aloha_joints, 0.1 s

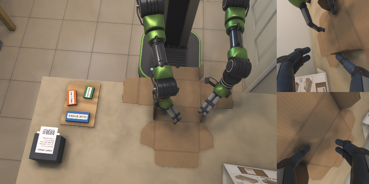R joints -15 40 42 -4 -89 -31, 710 -24 41, 37 38 -85, 59 61 53, 66, tips 0 -42 146, 12 41 146, -12 41 146. L joints -1 14 83 13 -79 -36, 691 117 99, 72 -52 -45, -37 27 -89, 66, tips 0 42 145, 12 -41 146, -12 -41 146. Torso joints 728. Base. Camera 1063 -115 1193, -37 -5 -93, -10 99 -2
[-0.014, 0.250, 1.453, 0.229, -1.371, -0.623, 0.52, 0.000, 0.042, 0.145, 0.012, -0.041, 0.146, -0.012, -0.041, 0.146, -0.258, 0.704, 0.741, -0.077, -1.559, -0.538, 0.52, 0.000, -0.042, 0.146, 0.012, 0.041, 0.146, -0.012, 0.041, 0.146, 0.728, 0.000, 0.000, 0.000]

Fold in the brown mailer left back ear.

[-0.073, 0.259, 1.419, 0.212, -1.334, -0.571, 0.52, 0.000, 0.042, 0.146, 0.012, -0.040, 0.146, -0.012, -0.040, 0.146, -0.256, 0.700, 0.731, -0.073, -1.545, -0.538, 0.61, 0.000, -0.054, 0.146, 0.012, 0.042, 0.146, -0.012, 0.042, 0.146, 0.728, 0.000, 0.000, 0.000]
